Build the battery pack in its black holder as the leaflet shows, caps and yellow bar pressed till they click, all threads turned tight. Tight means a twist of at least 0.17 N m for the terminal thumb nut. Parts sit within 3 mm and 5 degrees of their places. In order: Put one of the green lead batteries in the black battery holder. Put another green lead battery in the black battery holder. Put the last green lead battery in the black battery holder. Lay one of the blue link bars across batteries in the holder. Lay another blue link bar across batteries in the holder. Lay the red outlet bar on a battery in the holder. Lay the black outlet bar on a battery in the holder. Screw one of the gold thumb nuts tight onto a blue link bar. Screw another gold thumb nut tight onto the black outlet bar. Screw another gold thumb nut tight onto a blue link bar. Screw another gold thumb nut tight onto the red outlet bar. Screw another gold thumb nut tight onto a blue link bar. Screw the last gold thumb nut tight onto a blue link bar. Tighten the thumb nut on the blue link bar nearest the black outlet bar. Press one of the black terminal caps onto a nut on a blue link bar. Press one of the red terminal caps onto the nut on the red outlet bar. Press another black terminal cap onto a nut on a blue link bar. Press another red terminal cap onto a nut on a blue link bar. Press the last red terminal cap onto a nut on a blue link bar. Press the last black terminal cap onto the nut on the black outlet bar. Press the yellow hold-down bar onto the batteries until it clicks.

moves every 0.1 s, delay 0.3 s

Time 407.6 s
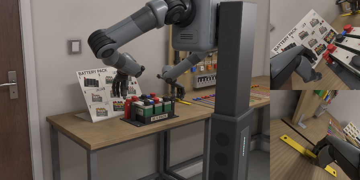C512 R568627764500600500578500563013t517532624i525562625m506562625r486564621e611531702 L483596649500600500538500407045t516484624i526423625m506423624r485423621e469520544

Rt503525490i499488495m500494496r500494499
Rt504533484i499483492m500491495r500496498
Rt504531485r500495498
R500493500500499500500t504531485i498481492m500490496r500496499
R500481500t503530486r500497499
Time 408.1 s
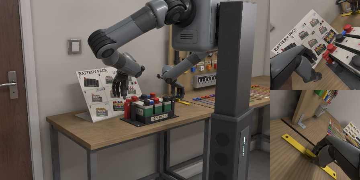C512 R568627764500600500578500563009t517535624i525560625m506560624r486558621e611531702 L483596649500600500538500407045t516484624i526423625m506423624r485423621e469520544

R496471493500496500500r500496499
R489465479500490500500e525479507
R482466466500484500500e525478506
R477472457500480500500e520483503
R473478451499477500500e514488502
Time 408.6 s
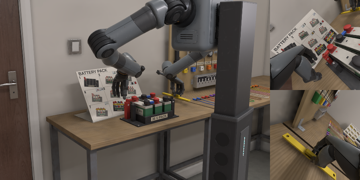C512 R566618762500600500574500567008t517536623i525560624m506560624r486559621e616527704 L483596649500600500538500407045t516484624i526423625m506423624r485423621e469520544

R472481448499475499500e510491501
R472483448499473499500e506493501
R472484448499472500500e504495501
R472483449499472500500r500495498e501497501
R472483448499472500500e498499501
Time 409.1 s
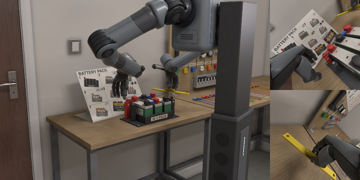C512 R553604736500600501540499591008t517536623i525560624m506559624r486558621e626519705 L483596649500600500538500407045t516484624i526423625m506423624r485423621e469520544

R472483448499472500500e495501501
R472484448499472501500e493503501
R472484449499473501500e489504502
R472483449499474500500
R473485449499476500500
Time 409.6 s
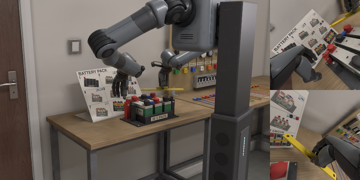C512 R538595708500600501488499599008t517536623i525560624m506559624r486558621e625518706 L483596649500600500538500407045t516484624i526423625m506423624r485423621e469520544

R474489450499478500500
R476498456500482500500e476515498
R481510465500486500500
R488518477499490501500
R495523489499494501500
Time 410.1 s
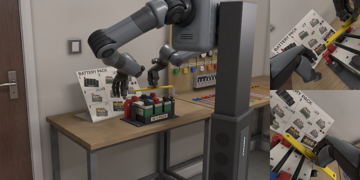C512 R524587680500600500444500583008t517536623i525560624m506559624r486558621e616524706 L483596649500600500538500407045t516484624i526423625m506423624r485423621e469520544

R500519497499497500500
R501508500
hold
hold
R500500500
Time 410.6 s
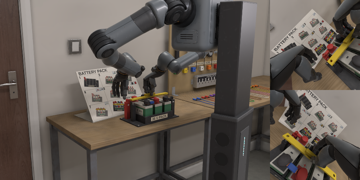C512 R519596671500600500433500575008t517536623i525560624m506559624r486558621e610530703 L483596649500600500538500407045t516484624i526423625m506423624r485423621e469520544

hold
hold
R501501500
R501502500
R501504500
R500505500
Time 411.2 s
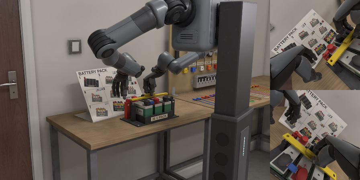C512 R519596671500600500434500575008t517536623i525560624m506559624r486558621e610530703 L483596649500600500538500407045t516484624i526423625m506423624r485423621e469520544

R500505500
R500504499
R500505500
R500505500
R501505500
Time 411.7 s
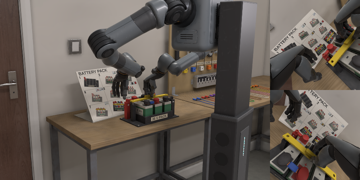C512 R520599671500600500434500575008t517536623i525560624m506559624r486558621e610531702 L483596649500600500538500407045t516484624i526423625m506423624r485423621e469520544

R501505500
R500503500
hold
hold
R500501500
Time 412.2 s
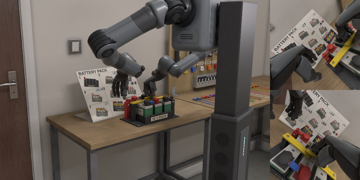C512 R520601671500600500434500575008t517535623i525560624m506559624r486558621e610532702 L483596649500600500538500407045t516484624i526423625m506423624r485423621e469520544

R500503500e498498502
R500505500
R501507500m500492497r500495498
R501509500
R501511500
R501513500t504532485i499482493m500491496r500497499
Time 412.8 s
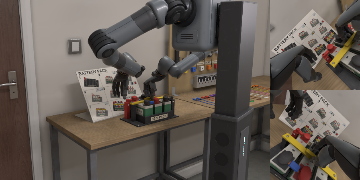C512 R519602671500600500434499575008t517535623i525560624m506559624r486558621e610531702 L483596649500600500538500407045t516484624i526423625m506423624r485423621e469520544

R501515500
R501516501
R500501501499500499500
hold
R499502501
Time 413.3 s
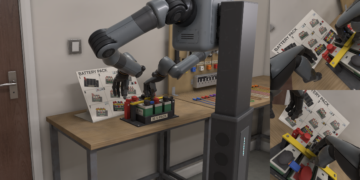C512 R519602671499600501434498575008t517534623i525559624m506558623r487557620e610532702 L483596648500600500538500407045t516484624i526423625m506423624r485423621e469520544

hold
hold
hold
R500501500t502518493i499490496m500495498r500498499 L497494491t500504500i500496500m500495500r500495500
Rt500502500i500499500m500499500r500499500 L495486482t500508500i501493500m500492500r499492500
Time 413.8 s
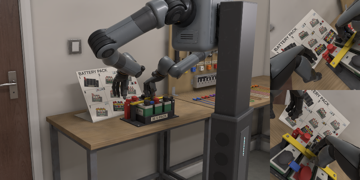C512 R519602671500600500434500575008t517535623i525559624m506559624r486557620e610532702 L483596649500600500538500407045t516484624i526423625m506423624r485423621e469520544

R501500500t500499500i500501500m500501500r500501500 L493481475
Rt500499500i500502500m500502500r500502500 L493480472
Rt500499500i500502500m500502500r500503500 L494485474
R500498500t500498500i500502500m500503500r500503500 L496492480i500499500
R501487502t500492500i501508500m500508500r499508500 L498496490
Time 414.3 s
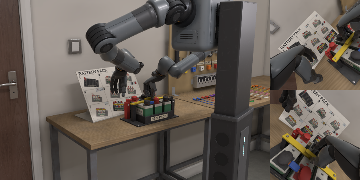C512 R519602671500600500433500575012t517532624i525561625m506560624r486558621e610532702 L480589640500600500538500407058t516491624i527416625m506416624r484415621e468515536

R503477506t500490500i501511500m500511500r499511500 L499499497
R513478521i501508500m500508500e518475513
R524484538e531461516
R532489548500499500500r500502500e539453513
R534492550e538450508
